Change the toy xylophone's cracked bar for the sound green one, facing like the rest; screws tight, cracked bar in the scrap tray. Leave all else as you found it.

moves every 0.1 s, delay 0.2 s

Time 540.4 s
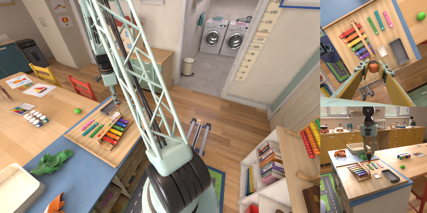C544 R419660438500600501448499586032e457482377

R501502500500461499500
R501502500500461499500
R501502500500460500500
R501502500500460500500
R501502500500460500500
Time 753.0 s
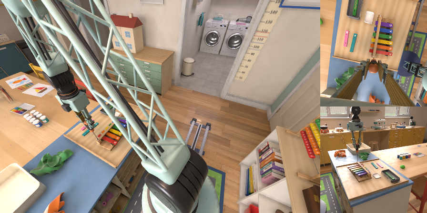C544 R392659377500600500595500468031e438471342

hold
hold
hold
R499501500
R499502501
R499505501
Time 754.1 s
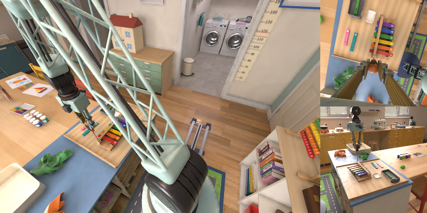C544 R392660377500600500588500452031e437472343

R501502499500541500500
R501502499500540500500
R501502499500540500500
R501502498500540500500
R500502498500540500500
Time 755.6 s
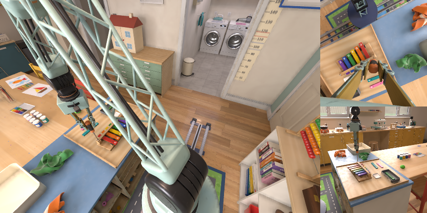C544 R392661375500600500409500458031e437472342

R499502499500540501500
R499502499500540501500
R498502500499539500500
R498502501499539500500
R499502500500540501500
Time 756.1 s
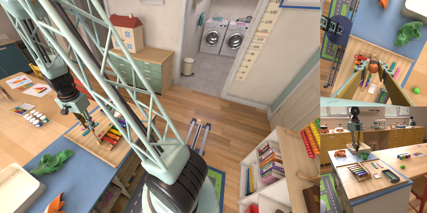C544 R392661375501600500407500538031e436472342

R500502500500540501500
R499502501500540500500
R498502501499539500500
R499502500500539501500
R500502500500539501500
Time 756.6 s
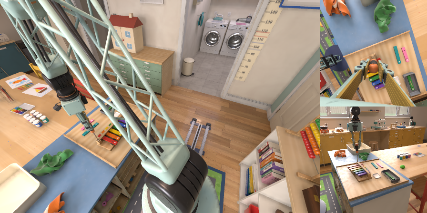C544 R391661376501600500458500591031e436472342

R500502501500540500500
R499502501499537500500
R500502501500531500500
R500502501500523501500
R500502500500515501500
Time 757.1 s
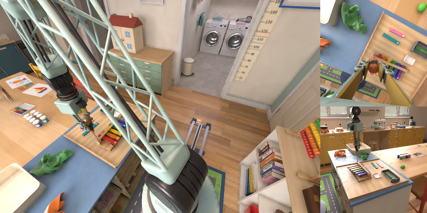C544 R391661376501600500526500596031e436472342

R500502500500508500500
R500502500500504500500
hold
hold
R501500500
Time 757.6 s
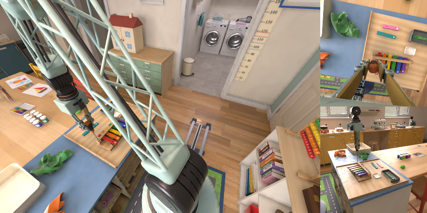C544 R391661376500600500541500591031e436472342

R501498500
R500496500
R500495499500497500500
R500497499499482500500
R500499499499467500500
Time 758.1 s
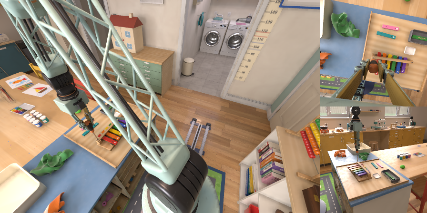C544 R391659376500600501539500592031e437471341

R500500499500460500500
R500500498500460500500
R501500498500461500500
R501500499500461500500
R501500499500461500500
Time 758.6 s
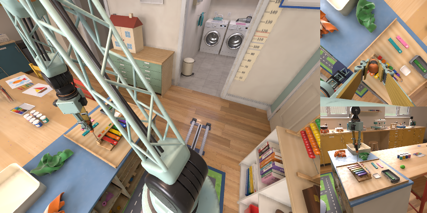C544 R391659375500600500477500597031e437471341

R501499499500461500500
R501500499500461500500
R501500499500462500500
R501500499500461500500
R502499500500461500500
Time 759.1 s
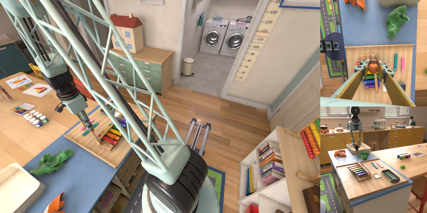C544 R391659375500600500413500549031e437471341

R502499500500461500500
R502500500500461500500
R502500501500461499500
R501500501500461500500
R501500501500461500500
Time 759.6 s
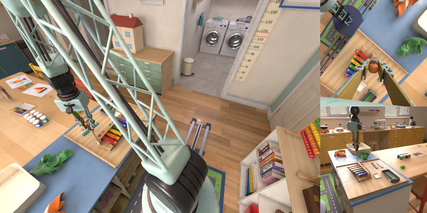C544 R392659375500600500401500484031e438471341

R501500501501461500500
R501500501501461500500
R501500501500462500500
R501499501500461500500
R500499502500461500500
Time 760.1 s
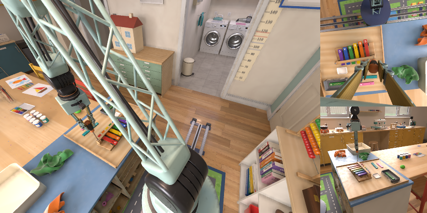C544 R393659375500600500445500416031e438471341

R500500502500461500500
R500500502500461500500
R500500501500461500500
R500499501501461500500
R499500501501461500500
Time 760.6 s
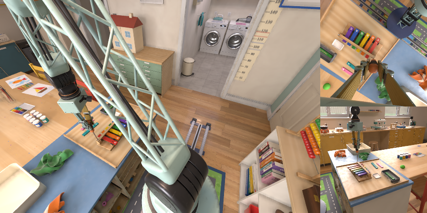C544 R393659376500600500517500402031e438471342

R499500501500461500500
R498500501500461500500
R498500501500460500500
R499500501500463500500
R499500501500470500500
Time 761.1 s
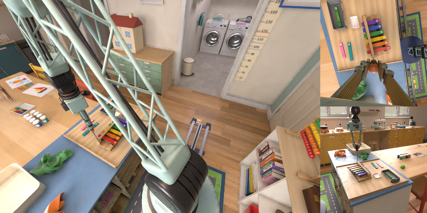C544 R392659377500600500581500441031e438471342

R499500500500478500500
R499499500500486500500
R500500500500493500500
R500500500500497500500
R500500500
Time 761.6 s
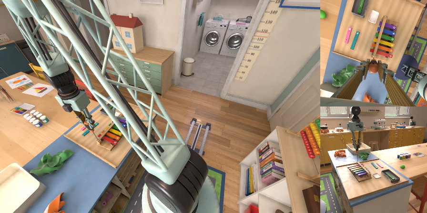C544 R392659377500600500597500474031e438471342

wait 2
R500500501
R500501502
R500505501500499500500
R500507500500502500500
R500505500500517500500
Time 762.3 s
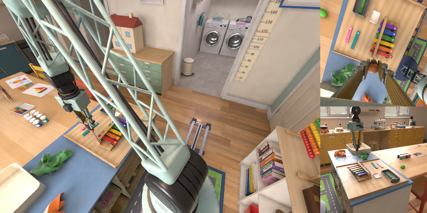C544 R392659377500600500597500475031e438472342

R501503500500533500500
R502503499500540500500
R502503499500542500500
R501503499500541500500
R500503499500540500500
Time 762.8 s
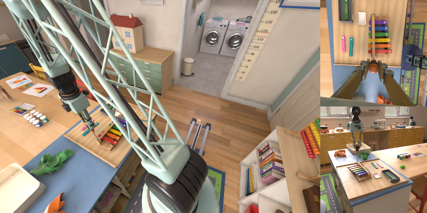C544 R392661377500600500574500433031e437472343

R500503498500539500500
R501503498500539500500
R500503499500540500500
R500503499499540500500
R500503498500540500500
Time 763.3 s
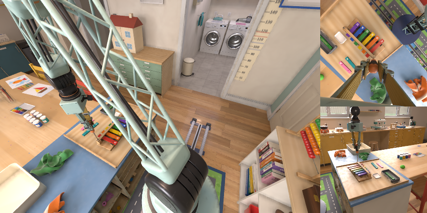C544 R393661376500600500515500401031e437472343

R500503498500540500500
R499503498500539500500
R499503499499539500500
R499503499499540500500
R499503499500540501500
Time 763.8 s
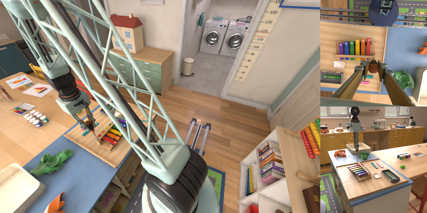C544 R393661376500600500443500418031e437472342

R499503499500540501500
R498503499500540500500
R498503500500540500500
R498503500500540501500
R499503500500540501500
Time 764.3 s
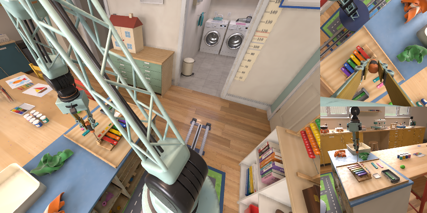C544 R392661375500600500402501479031e436472342

R499503500500537501500
R499503500500528501500
R499503500500519501500
R499503501500515500500
R499503501500515500500
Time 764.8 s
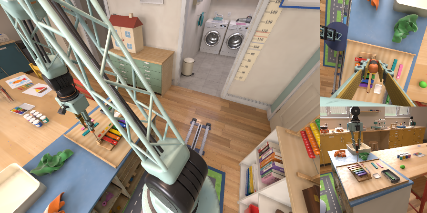C544 R391661375500600500409500542031e436472342

R500503501500515501500
R500503500500515501500
R499503501500516500500
R500500500500499500500
hold
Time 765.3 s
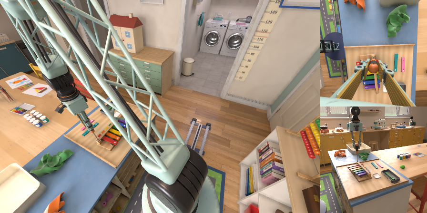C544 R391661375500600500424500566031e436472342

hold
hold
hold
R499498500
R500494500
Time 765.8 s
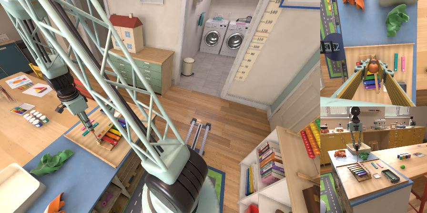C544 R391661375500600500422500563031e436472342

R500488500
R501484502500496500500
R505487509500483500500
R508493515500471500500
R510499518500467500500
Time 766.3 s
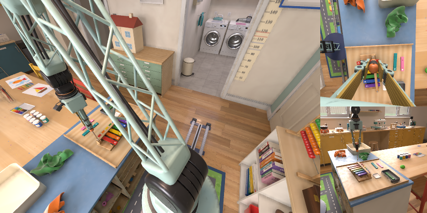C544 R391655376500600500419500558031e440469340

R510500519500466499500
R510500520501466499500
R509500520501465500500
R510500519501465500500
R510499519501465500500
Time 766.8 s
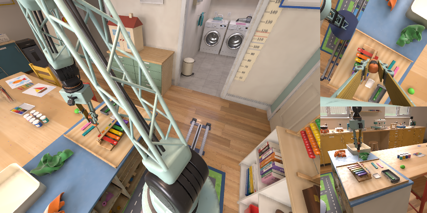C544 R397655386500600499400500498031e444470346

R510499520501466500500
R510500520501466499500
R509501520501466499500
R509500520501465500500
R509500521501465500500
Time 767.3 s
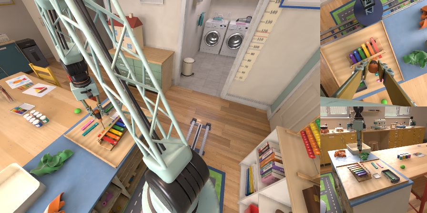C544 R402655396500600499419499442031e447470351

R509500520501465500500
R508500520501466500500
R509499521501466500500
R509500521501466500500
R508500520501465500500
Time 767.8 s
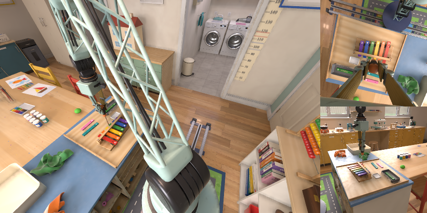C544 R407654408499600499479499402031e451473359

R507499520501465500500
R508500521501466500500
R508501520501466500500
R507500520501465500500
R507499520501466500500
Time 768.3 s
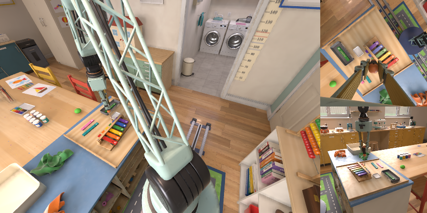C544 R411654418499600499538499407031e454474364

R507500520501466500500
R507500520501466500500
R507500520501465500500
R507499519501465500500
R507500518501466500500
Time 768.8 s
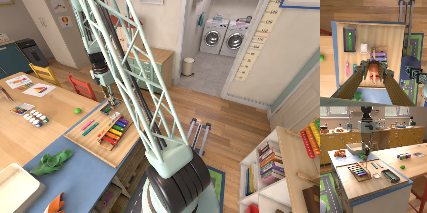C544 R415655429500600499587500450031e456477370

R506502517501466500500
R505504515501467500500
R503505510501474500500
R501505504501482500500
R500504501501490500500
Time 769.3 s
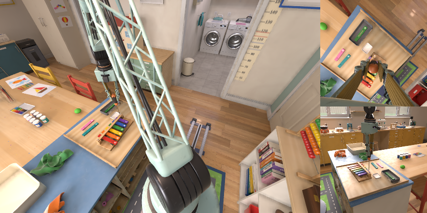C544 R418656438500600499599500514031e458480375

R500503500501496500500
R500500500500499500500
hold
R500500500
hold
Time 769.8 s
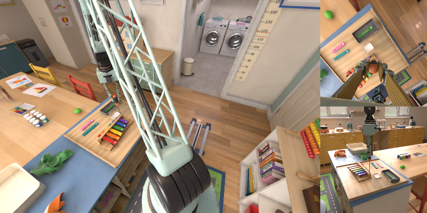C544 R418657440500600500595500532031e458481376

hold
hold
R501502499
R503504499
R503504500
R501502500
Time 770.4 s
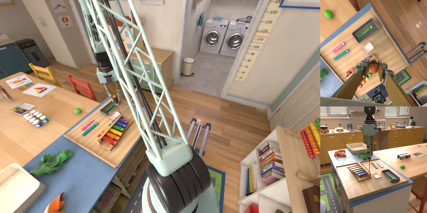C544 R419658439500600500595500532031e458482377

R500504500
R500506500500503500500
R501505500500517500500
R502503500500532500500
R502503500500540500500
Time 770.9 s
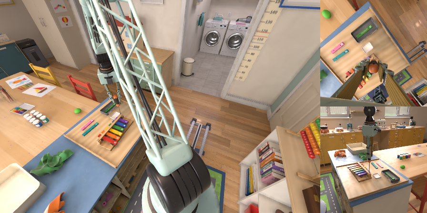C544 R419660440500600500598500521031e458482378

R502503500500542500500
R501503499500541500500
R501503499500541500500
R501503499500541500500
R501503499500541500500
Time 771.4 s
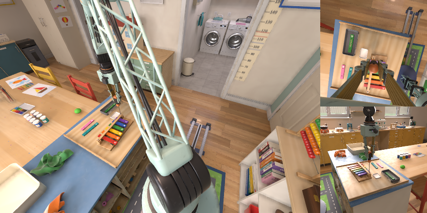C544 R420660439500600500589500454031e458482378

R501503499500541500500
R501503498500541500500
R501503498501541500500
R500503498501541500500
R499503499500541500500
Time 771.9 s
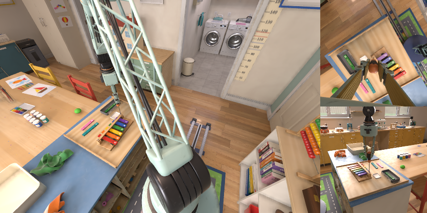C544 R421660439500600500524500403031e458482377

R499503499500540500500
R500503499500540500500
R500503499500540500500
R500503499500539500500
R499503499500539500500
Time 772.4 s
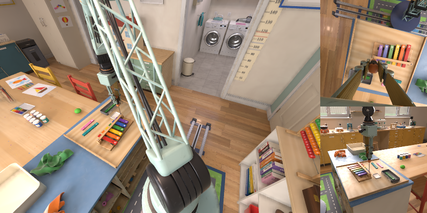C544 R421660438500600500457500410031e458481377

R499503499500539500500
R499503499500539500500
R499503499500539500500
R498503500500540500500
R498503500500540500500
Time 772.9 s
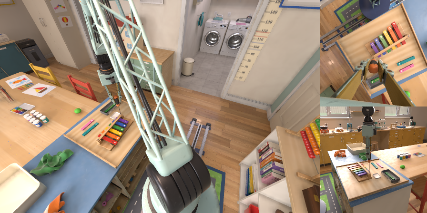C544 R420660437500600500405500470031e458481376

R499503500500539500500
R499503500501540500500
R499503500500541500500
R499503501500541500500
R499503501500541500500
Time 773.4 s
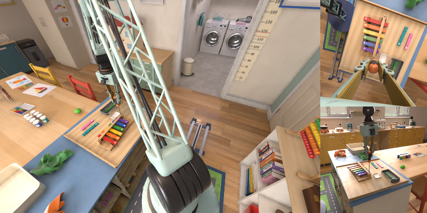C544 R419660437501600500410501544031e457482376

R499503501500541500500
R499503501501541500500
R500503500501541501500
R500503501501541501500
R500503502500541500500
